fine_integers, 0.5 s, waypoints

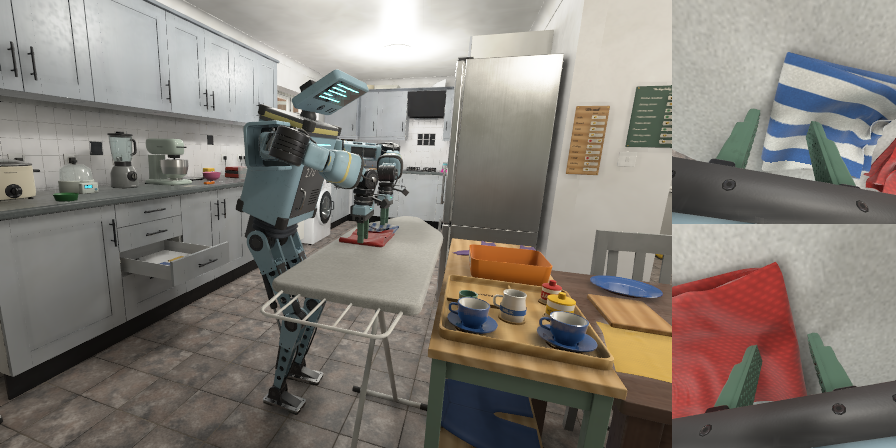R 402 -256 907, 0 5 -100, 0 -100 -5, 48. L 404 71 907, 1 -4 -100, 0 -100 4, 48. Base. Camera 734 -1431 1207, -34 92 -20, 94 35 3
40240,-25631,90735,-30964,-4,15,4755,40397,7120,90714,31062,-6,90,4805,0,0,0

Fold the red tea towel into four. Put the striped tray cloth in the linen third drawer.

40211,-25608,89488,-30966,-2,-13,4755,40355,7118,89445,31053,-11,117,4805,10,7,0
